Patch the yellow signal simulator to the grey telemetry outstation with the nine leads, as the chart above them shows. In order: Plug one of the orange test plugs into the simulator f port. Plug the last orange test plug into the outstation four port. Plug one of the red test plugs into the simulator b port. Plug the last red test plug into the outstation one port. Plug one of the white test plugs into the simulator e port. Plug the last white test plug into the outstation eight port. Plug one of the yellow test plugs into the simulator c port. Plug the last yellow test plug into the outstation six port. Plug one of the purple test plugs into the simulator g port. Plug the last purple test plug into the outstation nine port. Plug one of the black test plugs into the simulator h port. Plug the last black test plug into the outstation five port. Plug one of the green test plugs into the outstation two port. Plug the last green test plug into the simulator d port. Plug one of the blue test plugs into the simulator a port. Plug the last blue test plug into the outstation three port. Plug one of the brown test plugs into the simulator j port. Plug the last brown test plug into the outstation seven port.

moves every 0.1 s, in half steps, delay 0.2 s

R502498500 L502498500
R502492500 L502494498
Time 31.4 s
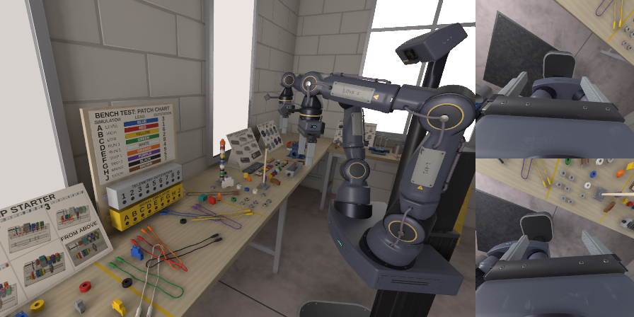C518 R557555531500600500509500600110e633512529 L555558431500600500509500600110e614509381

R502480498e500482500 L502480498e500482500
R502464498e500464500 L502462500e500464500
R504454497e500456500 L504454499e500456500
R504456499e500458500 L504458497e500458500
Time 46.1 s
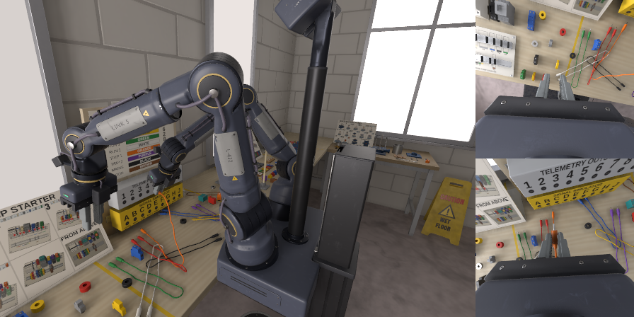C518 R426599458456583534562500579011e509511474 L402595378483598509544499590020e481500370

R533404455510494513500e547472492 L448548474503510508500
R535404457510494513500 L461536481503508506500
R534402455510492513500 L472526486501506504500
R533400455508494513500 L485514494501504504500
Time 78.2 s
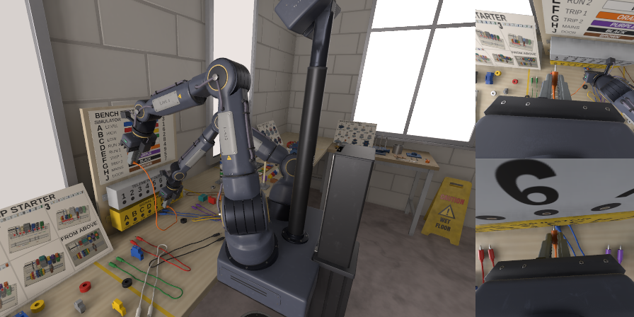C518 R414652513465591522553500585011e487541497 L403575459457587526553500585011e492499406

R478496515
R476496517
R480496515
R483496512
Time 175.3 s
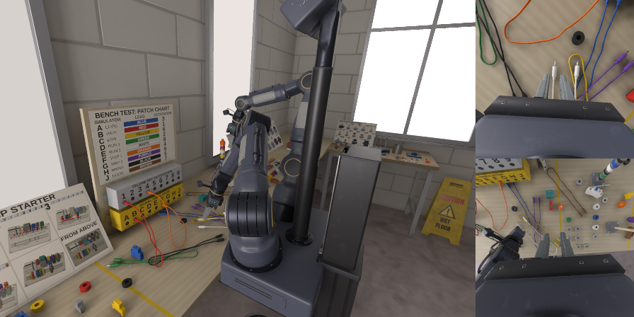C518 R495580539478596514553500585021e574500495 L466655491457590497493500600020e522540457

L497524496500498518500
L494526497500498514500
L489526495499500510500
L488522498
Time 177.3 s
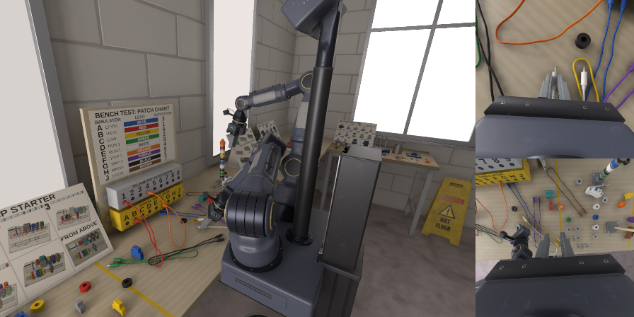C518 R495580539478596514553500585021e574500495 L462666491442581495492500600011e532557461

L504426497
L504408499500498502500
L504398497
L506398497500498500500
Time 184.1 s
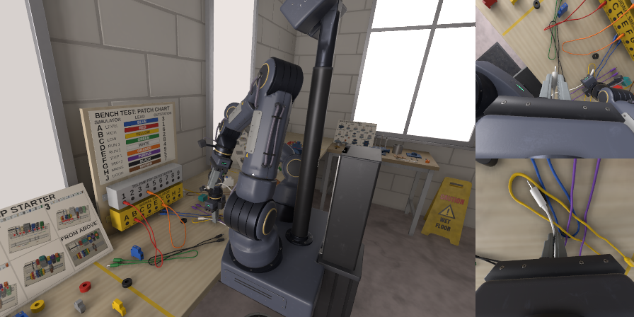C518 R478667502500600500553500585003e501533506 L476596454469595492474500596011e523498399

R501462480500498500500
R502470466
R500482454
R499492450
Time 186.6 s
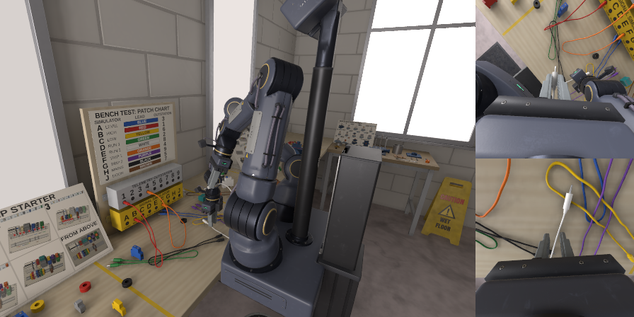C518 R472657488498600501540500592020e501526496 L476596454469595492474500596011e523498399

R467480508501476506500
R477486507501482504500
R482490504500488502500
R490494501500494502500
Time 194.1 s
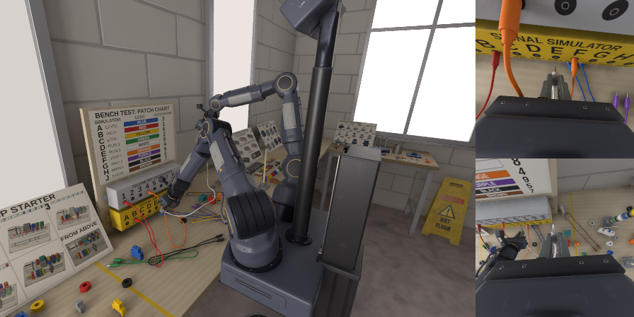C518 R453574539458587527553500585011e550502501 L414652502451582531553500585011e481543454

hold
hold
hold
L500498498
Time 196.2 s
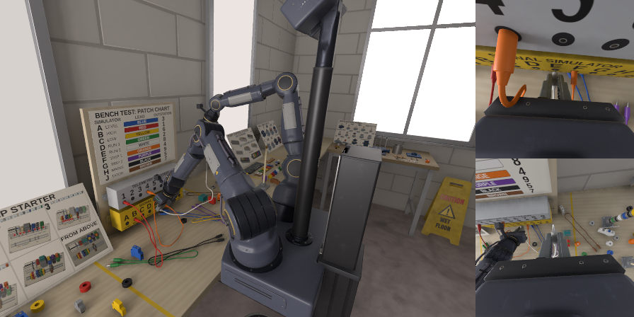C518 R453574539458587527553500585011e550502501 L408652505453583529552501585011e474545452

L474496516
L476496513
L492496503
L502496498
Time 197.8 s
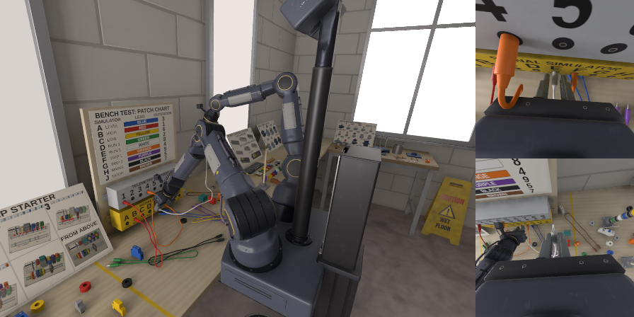C518 R453574539458587527553500585011e550502501 L408650505451582530552501585021e476543453

R483526476492498487500 L524400483
R471542463487498479500 L520394485
R466552456485500476500 L518392486
R464554452484500474500 L517396474497500496500
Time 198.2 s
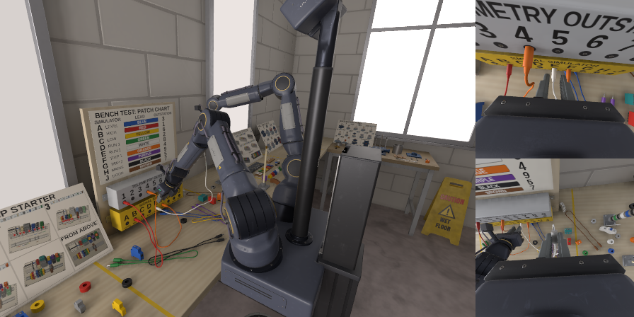C518 R450579536464590523553500585011e542504502 L413633503451582530552500585021e481528444

R464556452482500472500 L517402457495500493500
R460562457482500474500 L517428429490500487500
R459570467485498478500 L518454407487500481500
R461580483490498483500 L516474393487500477500
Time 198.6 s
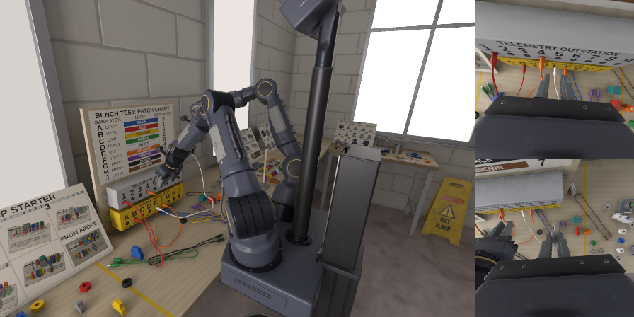C518 R442591527483598510553500585011e523513504 L416612496455585528553500585021e482513428

R466584498495500491500 L516486393487500476500
R469586508 L513490401487500479500
R474580514 L513492418488500483500
R483570512 L512494440490500485500
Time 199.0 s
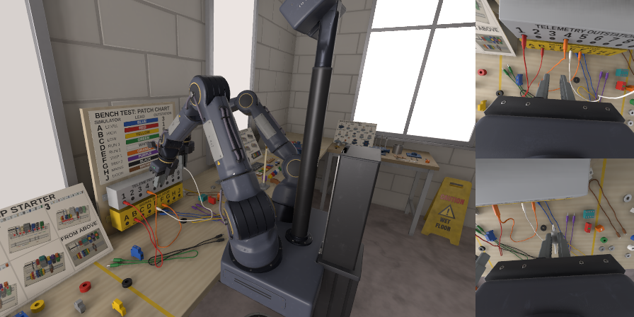C518 R433612524494600503552500585011e508525506 L420606471471594518553500585021e478506410

R489560508 L507496459493500491500
R493542505 L503498477497500496500
R498528502
R502514500
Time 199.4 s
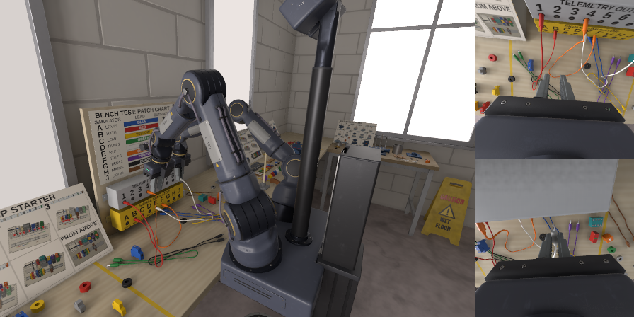C518 R429624526494600504552500585011e502533508 L421605462477596514553500585021e477504404

hold
hold
hold
hold
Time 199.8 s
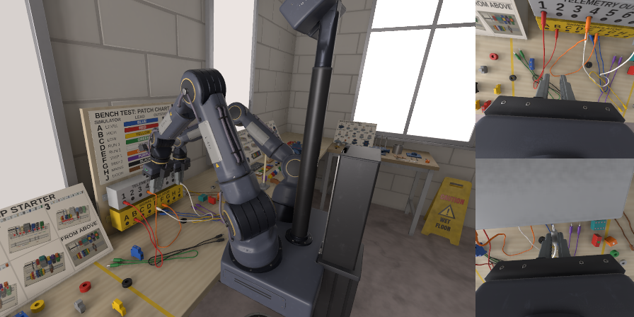C518 R429627527494600504552500585011e502534508 L421605462477596514553500585021e477504404

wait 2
R495498505497500494500
R491498507495500491500
R491500507495500491500
R493498505497500494500
R493498505
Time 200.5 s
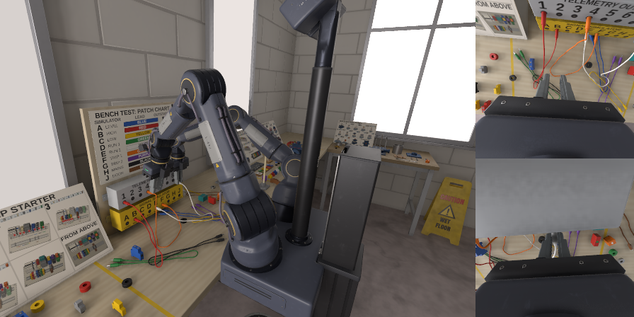C518 R427627528499600501552500585011e499539509 L421605462477596514553500585021e476504404

R493498505
R493498505
R493498505
hold
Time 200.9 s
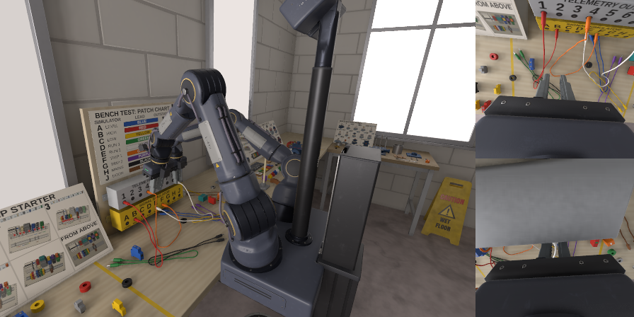C518 R426627529501600500552499585011e497542509 L421605462477596514553500585021e477504404

hold
R491496505
R485496508
R481496511
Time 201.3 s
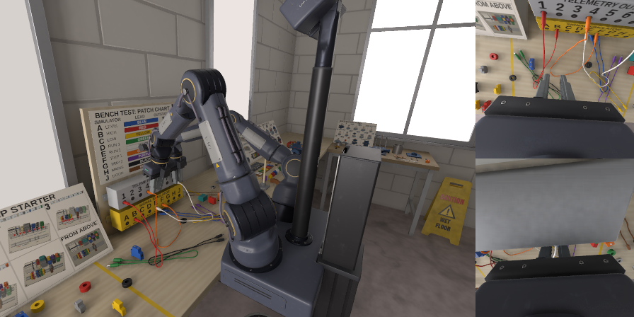C518 R425627530501600500552500585011e496543509 L421605462477596514553500585021e477504404

R479496513
R474496516
R472498518
R474498516
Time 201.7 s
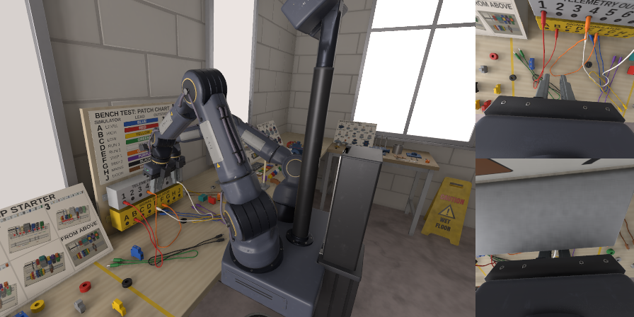C518 R423627531503600499552499585011e494548509 L421605462477596514553500585021e476504404

R483498510
R492498503
R502498498
R504498497
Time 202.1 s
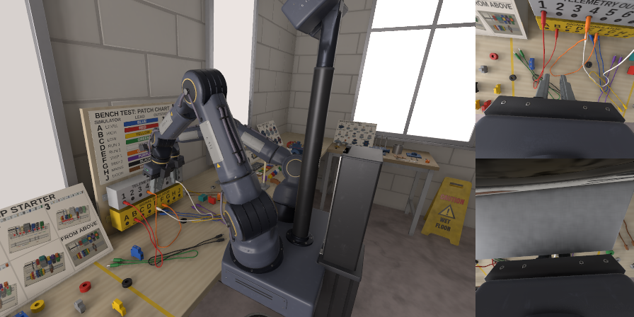C518 R423627531503600499552499585011e493548508 L421605462477596514553500585021e476504404

hold
L504496497500500500500
hold
R501498496500500502510
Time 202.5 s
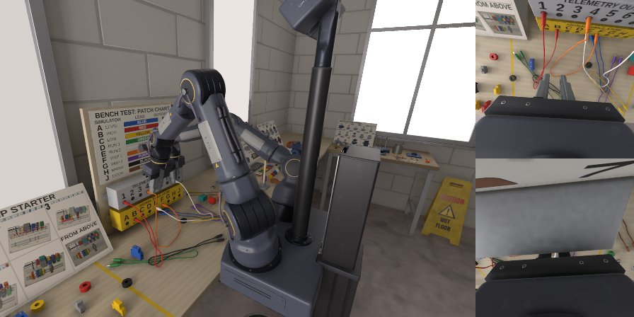C518 R423627531501600500552500585011e495545509 L421605462478597514553500585021e476504404

R501498496500500502509
hold
hold
hold
hold
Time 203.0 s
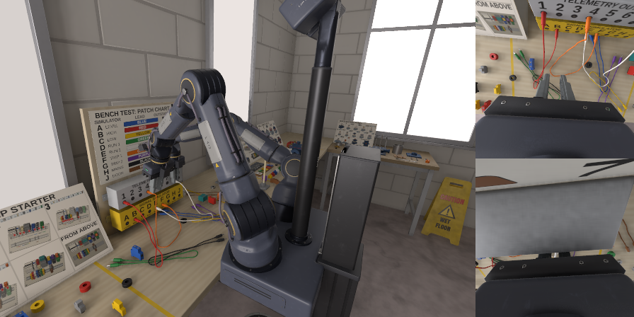C518 R423627531500600500552500585020e495544509 L421605462478596514553500585021e477504404

R502494502
R504472499
R508446497
R523426489500504500500
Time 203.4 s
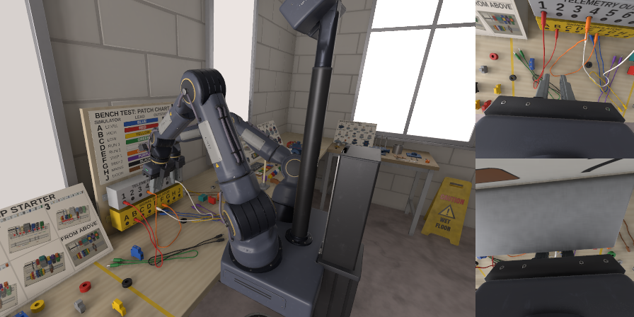C518 R423625531500600500552500585020e496543508 L421605462478597514553500585021e476504404

R540424483500510502500
R550452483503522504500
R555486489503534504500
R554508493503536504500
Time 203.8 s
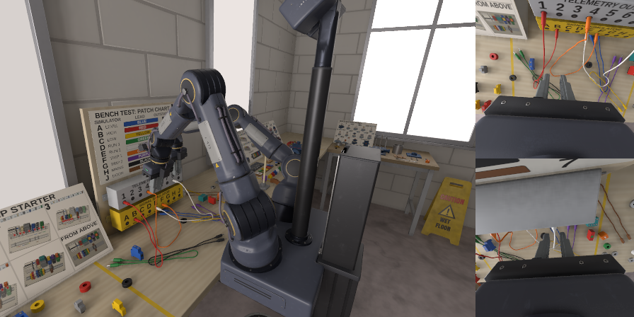C518 R431611528498600501560500580020e504530507 L421605462478596514553500585021e476504404

R550512496503536504500
R550512496504538503500e530470496
R552512495504538501500
R552512495504536501500
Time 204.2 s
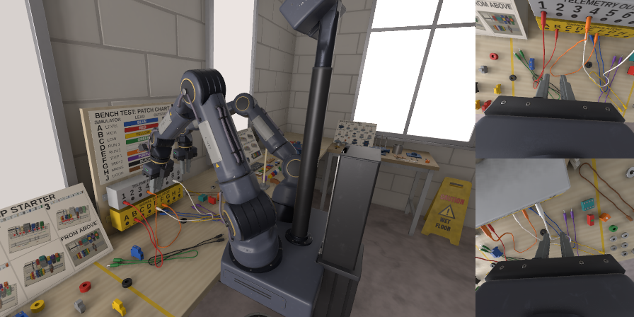C518 R440613527496600504578501563020e512521505 L421605462478597514553500585021e476504404

R550512496504536503500
R552512495504536503500
R552512495504536501500
R550514496506538501500
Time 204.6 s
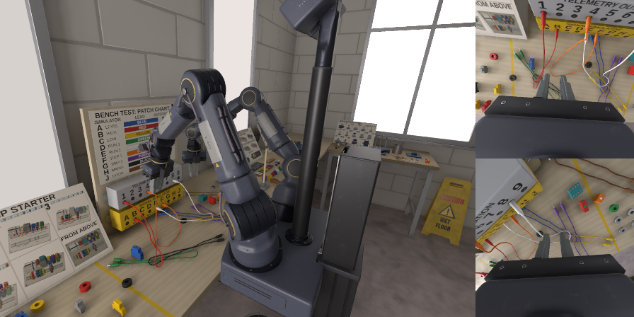C518 R451616526496600508592501539020e518515502 L421605462478597514553500585021e476504404

R550512496506538501500
R552512495504536499500
R554512495504536499500
R552512495506536499500
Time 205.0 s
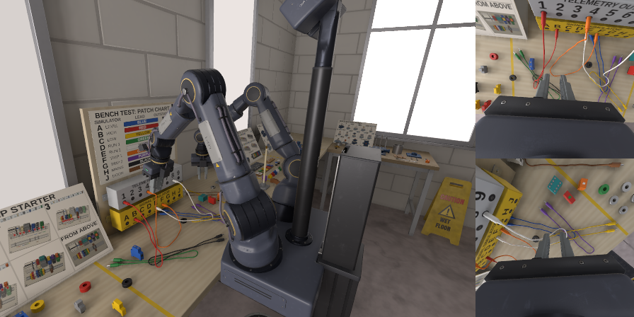C518 R464620526498599514600501508020e521511498 L421605462478597514553500585021e476504404

R552512495506536499500
R552512495506536499500
R552512495506538499500
R554512495506538499500
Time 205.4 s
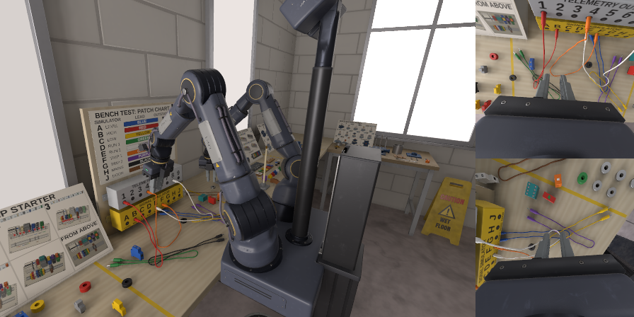C518 R473622525502598517599501483020e523508493 L421605462478597514553500585021e476504404

R554512495506536497500
R552512495504536497500
R554514495504536497500
R554512493506536497500
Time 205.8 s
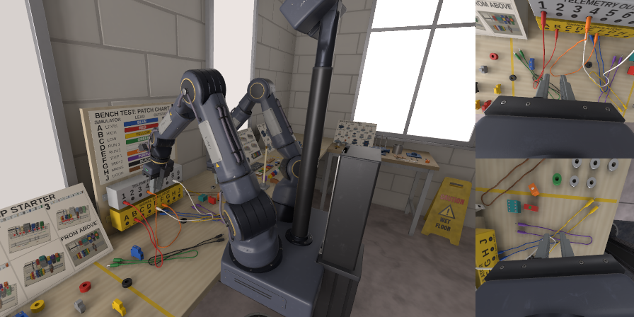C518 R486626524510598520588501453020e523507489 L421605462478597514553500585021e476504404

R554512493505538495500
R554512493503536496500
R554512493503536496500
R554512493503536496500
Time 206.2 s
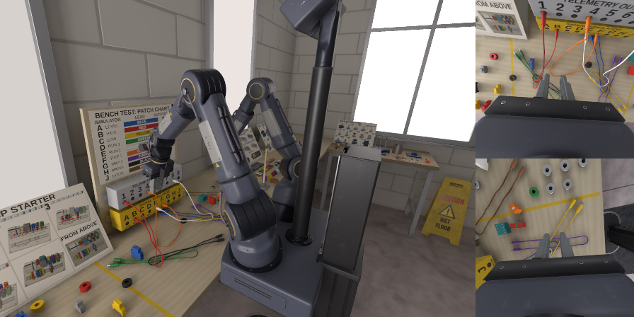C518 R496628523517597520574501433020e522507485 L421605462478597514553500585021e476504404

R552512493503536496500
R554514493503536496500
R554516493503536496500
R550534494501534496500
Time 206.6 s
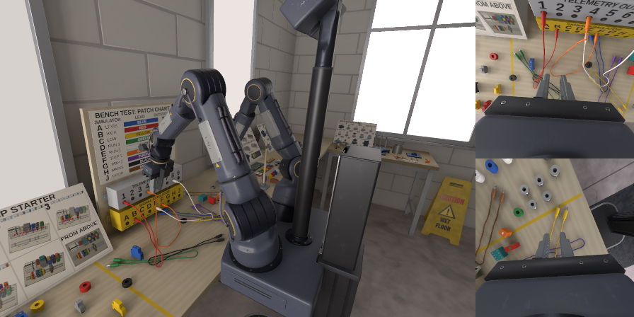C518 R508632522525595516552501415020e520507484 L421605462478597514553500585021e476504404

R545554492501532496500
R529566494501522496500
R514568496500510498500
R506554499e464542531
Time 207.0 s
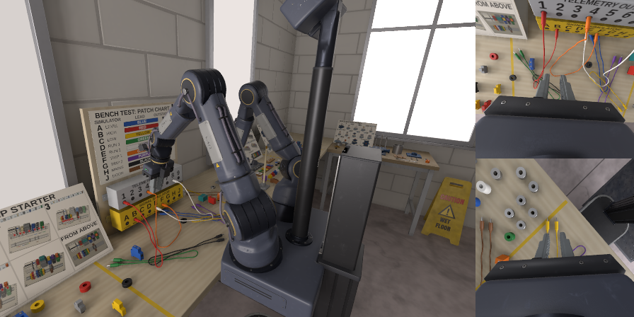C518 R518641520532594510529501404020e510515487 L421605462478596514553500585021e476504404

R502536500
R500516498
R500504498
hold
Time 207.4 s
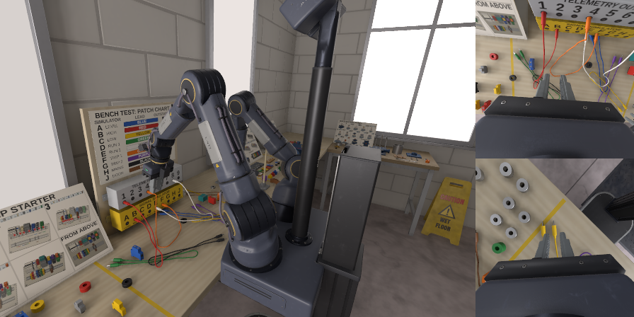C518 R519652520533594509527500404020e504522492 L421605462478596514553500585021e476504404

hold
hold
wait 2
R500508498503500492500
R496518499506498481500
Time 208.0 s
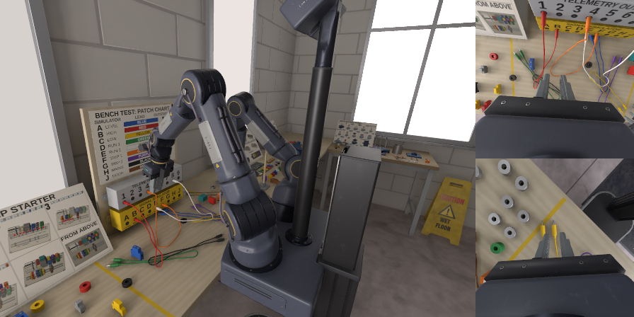C518 R519652520532594509527500404020e504522492 L421605462478596514553500585021e476504404

R494524499507498477500
R494524499507498479500
R498524498505498479500
R500524500506498481500
